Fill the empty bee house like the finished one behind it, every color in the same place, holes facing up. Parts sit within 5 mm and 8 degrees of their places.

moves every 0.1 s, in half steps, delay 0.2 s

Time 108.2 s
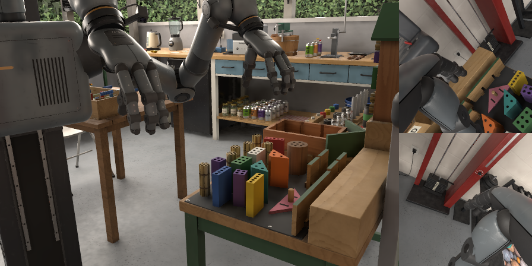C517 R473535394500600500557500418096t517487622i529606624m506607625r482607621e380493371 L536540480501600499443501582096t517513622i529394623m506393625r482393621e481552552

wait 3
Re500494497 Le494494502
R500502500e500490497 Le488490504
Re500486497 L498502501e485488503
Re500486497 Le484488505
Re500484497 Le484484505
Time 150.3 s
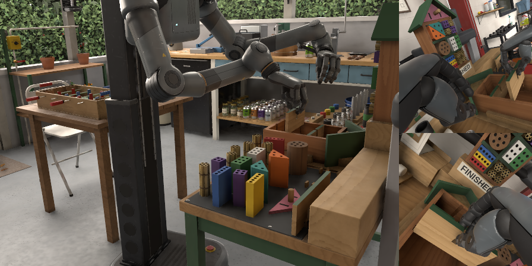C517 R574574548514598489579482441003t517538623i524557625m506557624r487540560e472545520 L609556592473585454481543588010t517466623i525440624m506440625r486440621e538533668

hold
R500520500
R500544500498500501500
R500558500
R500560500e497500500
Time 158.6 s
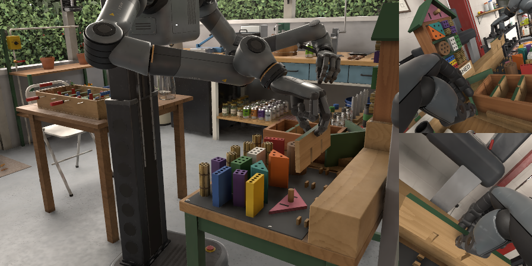C517 R563561461521597487583475450006t516535624i524557625m506557624r486542556e442514480 L609556592473584454481543588010t517466623i525440624m506440625r486440621e538533668

R516500565501464502500
R515500561501464502500
R513500558501464502500
R513498555501464502500
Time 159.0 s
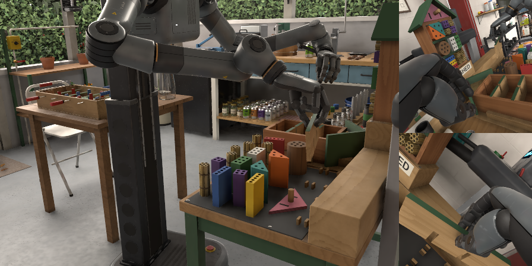C517 R566562475522597492592476470006t517535624i524557625m506557624r486543556e443511479 L609556592474585454481543588010t517466623i525440624m506440625r486440621e538533668

R513498555501464502500
R513500552501464502500
R512500551501464502500
R512498551501464502500
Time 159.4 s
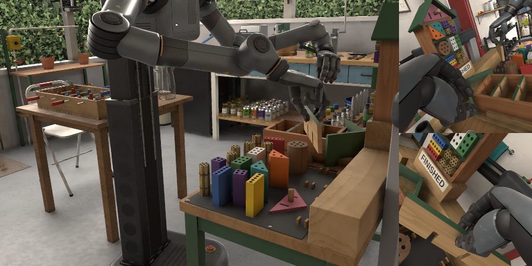C517 R569562487522597498597478496006t517535624i524557625m506557624r486543556e447506476 L609556592473585454481543588010t517466623i525440624m506440625r486440621e538534668

R513500552501464502500
R512500551501464502500e542458486
R512500551501464502500e546458488
R512498551502464503500e547468493
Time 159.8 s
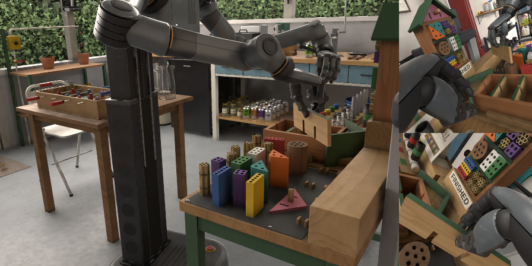C517 R572562500520598506594479526006t517535624i524557625m506557624r486543556e455498473 L609556592474585454481543588010t517466623i525440624m506440625r486440621e538533668

R515500554502464503500e548478497
R516498555501464502500
R515498558501464502500
R516500563502464503500
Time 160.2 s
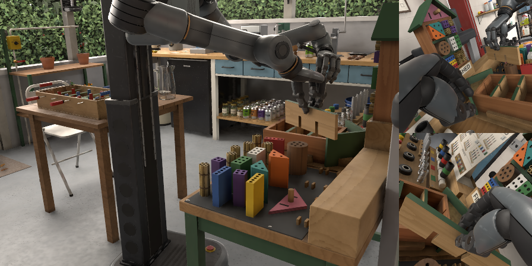C517 R574562510517598511586480547006t517535624i524557625m506557624r486543556e465493472 L609556592473585454481543588010t517466623i525440624m506440625r486440621e538533668

R516500570502464503500
R518498576502464503500
R522500583501468502500
R521506589501474502500
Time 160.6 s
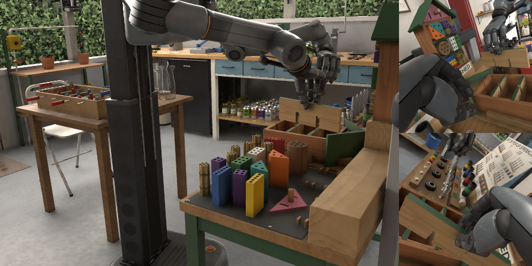C517 R578562525511598516570481568006t517535624i524557625m506557624r486543556e476497476 L609556592474585454481543588010t517466623i525440624m506440625r486440621e538533668

R515522568501486502500
R510536540e526516518
R503526515
hold
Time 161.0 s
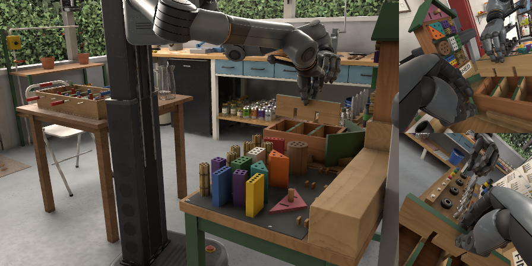C517 R582567542507598518559481578006t517535624i524557625m506557624r486543556e486502481 L609556593473585454481543588010t517466623i525440624m506440625r486440621e538533668

hold
R498498501
hold
Rr500499502
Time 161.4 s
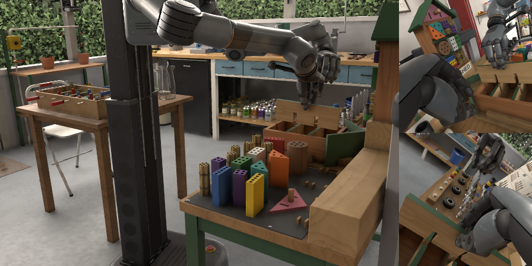C517 R582568542507598519559481578006t517535624i524557625m506557624r486543556e486502482 L609556592473585454481543588010t517466623i525440624m506440625r486440621e538533668

Ri500495498
hold
Rr500499501
hold
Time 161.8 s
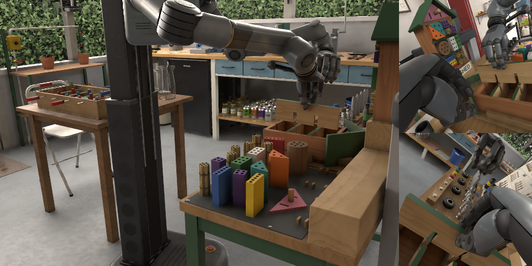C517 R582568542507598518559481578006t517535624i524557625m506557624r487542558e486502482 L609556592473585454481543588010t517466623i525440624m506440625r486440621e538533668

Rr500499501
R501500502
hold
hold
R499498498
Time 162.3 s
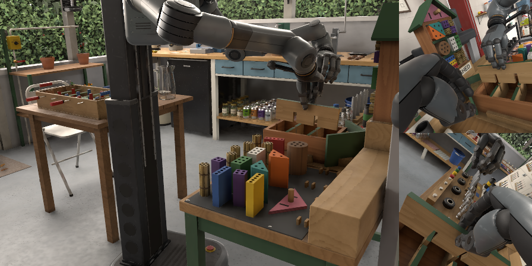C517 R582568542507598518559481578006t517536624i524557625m506557624r487540559e486502482 L609556592473585454481543588010t517466623i525440624m506440625r486440621e538533668

hold
hold
hold
R502506506489498508500
R505512511481496514500
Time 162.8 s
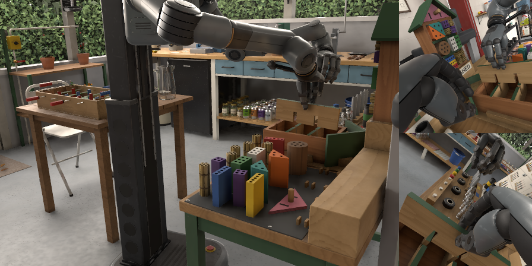C517 R582568542507598518559481578006t517536624i524557625m506557624r487540559e486502482 L609556592473585454481543588010t517466623i525440624m506440625r486440621e538533668

R507512510485496511500
R504508505
R501502502
R500502503
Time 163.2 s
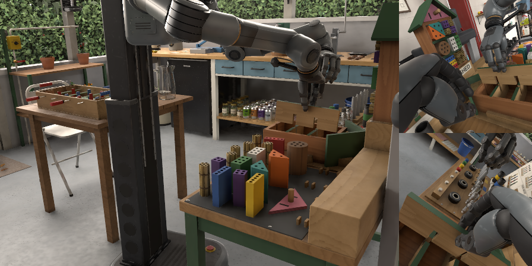C517 R583570544500600509559493581006t517536624i524557625m506557624r487540559e492501484 L609556592473584454481543588010t517466623i525440624m506440625r486440621e538533668

R498504501498498497500
R499508498496498495500
R499508498496500495500
R497504500
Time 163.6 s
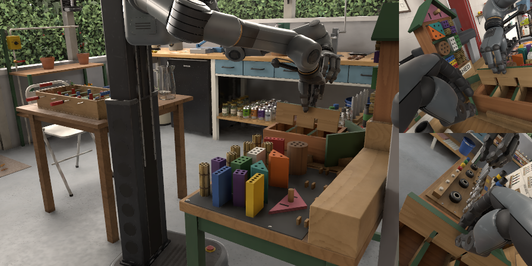C517 R583571544502600508558493581006t517536624i524558625m506557624r487540559e492501484 L609556592473585454481543588010t517466623i525440624m506440625r486440621e538533668

R498502501499502498500
R502502503499504498500
R500504500500502497500
R495504496504500495500
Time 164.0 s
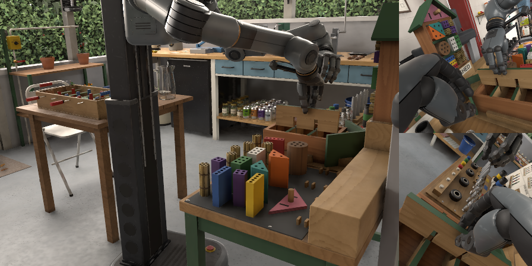C517 R582572544503600506559493580006t517536624i524558625m506558624r487540559e491501484 L609556592473585454481543588010t517466623i525440624m506440625r486440621e538533668

R494504495505498494500
R495504496505500496500
hold
R500500500502500499500
